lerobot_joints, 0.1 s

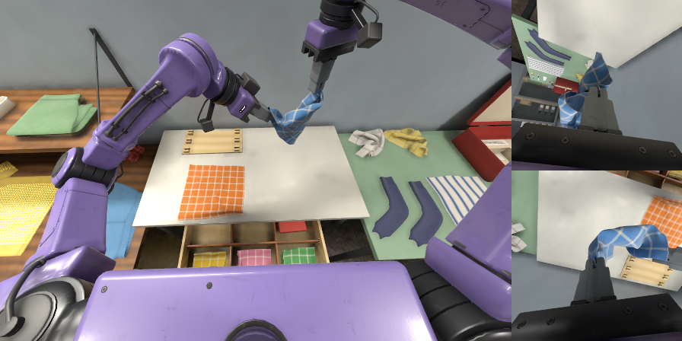R joints 139 31 64 83 -9 -121 61, 503 -159 509, 0 0 -100, -43 90 0, 3. L joints 77 30 126 111 -69 -91 33, 473 -41 452, 24 -67 -70, 94 34 0, 2. Torso joints 791. Base. Camera 119 -2 750, 53 -2 -85, -3 -100 0
{"right_j1.pos": 138.6, "right_j2.pos": 31.3, "right_j3.pos": 64.1, "right_j4.pos": 82.8, "right_j5.pos": -9.2, "right_j6.pos": -121.2, "right_j7.pos": 60.6, "right_grip.pos": 3, "left_j1.pos": 77.0, "left_j2.pos": 30.0, "left_j3.pos": 126.4, "left_j4.pos": 110.9, "left_j5.pos": -68.8, "left_j6.pos": -90.8, "left_j7.pos": 33.0, "left_grip.pos": 2, "t1.pos": 791.0, "forward.pos": 0.0, "left.pos": 0.0, "turn_left.pos": 0.0}

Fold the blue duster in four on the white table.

{"right_j1.pos": 136.7, "right_j2.pos": 33.1, "right_j3.pos": 65.6, "right_j4.pos": 84.8, "right_j5.pos": -11.7, "right_j6.pos": -120.5, "right_j7.pos": 55.2, "right_grip.pos": 0, "left_j1.pos": 88.1, "left_j2.pos": 26.2, "left_j3.pos": 121.8, "left_j4.pos": 100.9, "left_j5.pos": -53.1, "left_j6.pos": -104.0, "left_j7.pos": 32.7, "left_grip.pos": 0, "t1.pos": 791.0, "forward.pos": 0.1, "left.pos": 0.0, "turn_left.pos": 0.0}
